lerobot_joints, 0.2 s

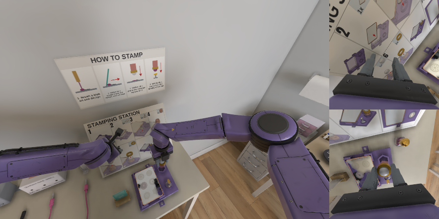R joints 106 12 62 94 84 77 29, 461 12 879, 0 1 -100, 42 -91 -1, 38. L joints 125 63 44 134 28 73 19, 498 238 942, 64 6 -77, -52 -70 -49, 48. Torso joints 737. Base. Camera 137 -1 1465, 78 -1 -62, -1 -100 0
{"right_j1.pos": 106.1, "right_j2.pos": 11.7, "right_j3.pos": 62.2, "right_j4.pos": 93.8, "right_j5.pos": 83.9, "right_j6.pos": 76.6, "right_j7.pos": 28.6, "right_grip.pos": 41, "left_j1.pos": 124.9, "left_j2.pos": 63.3, "left_j3.pos": 43.5, "left_j4.pos": 134.2, "left_j5.pos": 27.7, "left_j6.pos": 72.5, "left_j7.pos": 18.7, "left_grip.pos": 51, "t1.pos": 736.9, "forward.pos": 0.0, "left.pos": 0.0, "turn_left.pos": 0.0}

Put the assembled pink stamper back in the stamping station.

{"right_j1.pos": 103.7, "right_j2.pos": 10.8, "right_j3.pos": 61.0, "right_j4.pos": 92.9, "right_j5.pos": 82.3, "right_j6.pos": 74.2, "right_j7.pos": 29.5, "right_grip.pos": 31, "left_j1.pos": 124.6, "left_j2.pos": 68.9, "left_j3.pos": 45.7, "left_j4.pos": 134.7, "left_j5.pos": 40.7, "left_j6.pos": 74.7, "left_j7.pos": 22.7, "left_grip.pos": 51, "t1.pos": 736.9, "forward.pos": 0.0, "left.pos": 0.0, "turn_left.pos": 0.0}
